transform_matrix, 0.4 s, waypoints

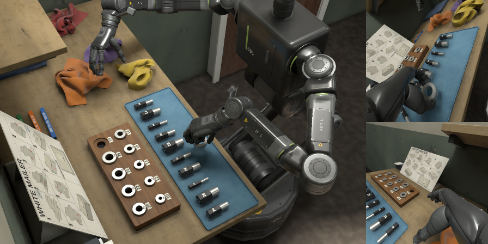R 526 -272 169, -3 46 -89, 93 34 15, 96, tips 15 -12 123, 21 106 124, 4 106 125, -13 107 122, -28 104 102. L 375 99 60, 2 -1 -100, -81 58 -2, 42, tips 15 -17 124, 24 -74 125, 5 -75 125, -10 -40 61, -21 -39 55. Base. Camera 920 840 1227, -35 -55 -76, -86 51 3
right matrix: -0.367 0.930 -0.026 0.526 0.822 0.337 0.459 -0.272 0.435 0.147 -0.888 0.169; gripper: 0.096; thumb: 0.015 -0.012 0.123; index: 0.021 0.106 0.124; middle: 0.004 0.106 0.125; ring: -0.013 0.107 0.122; little: -0.028 0.104 0.102
left matrix: -0.581 -0.814 0.023 0.375 -0.814 0.581 -0.011 0.099 -0.005 -0.025 -1.000 0.060; gripper: 0.042; thumb: 0.015 -0.017 0.124; index: 0.024 -0.074 0.125; middle: 0.005 -0.075 0.125; ring: -0.010 -0.040 0.061; little: -0.021 -0.039 0.055
base: 0.000 0.000 0.000

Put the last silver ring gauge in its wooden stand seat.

right matrix: -0.367 0.930 -0.025 0.526 0.822 0.337 0.459 -0.272 0.435 0.148 -0.888 0.169
left matrix: -0.581 -0.814 0.022 0.463 -0.814 0.581 -0.011 0.048 -0.004 -0.024 -1.000 0.083; gripper: 0.028; thumb: 0.017 -0.049 0.115; index: 0.022 -0.058 0.121; middle: 0.005 -0.059 0.120; ring: -0.010 -0.041 0.058; little: -0.021 -0.040 0.053
